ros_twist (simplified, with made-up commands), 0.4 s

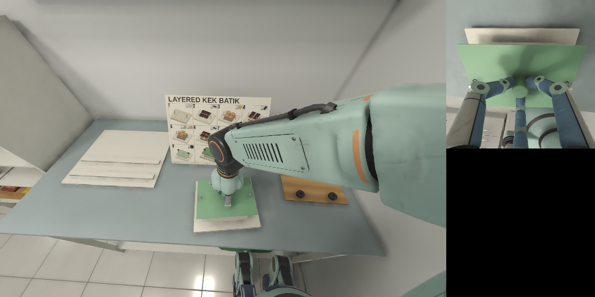R 269 223 909, -2 2 -100, -36 -93 -1, 22, tips 0 -19 146, 16 9 146, -17 10 146. Base. Camera 59 216 1400, 64 5 -76, 8 -100 0

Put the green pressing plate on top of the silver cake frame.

twist: {linear: {x: 0.000, y: 0.000, z: -0.002}, angular: {x: 0.00, y: 0.00, z: 0.00}}
gripper: {position: 0.035}
thumb: {thumb_x: 0.000, thumb_y: -0.047, thumb_z: 0.014}
index: {index_x: 0.052, index_y: 0.030, index_z: 0.020}
middle: {middle_x: -0.056, middle_y: 0.031, middle_z: 0.020}
cmd_vel: {linear: {x: 0.000, y: 0.000}, angular: {z: 0.000}}
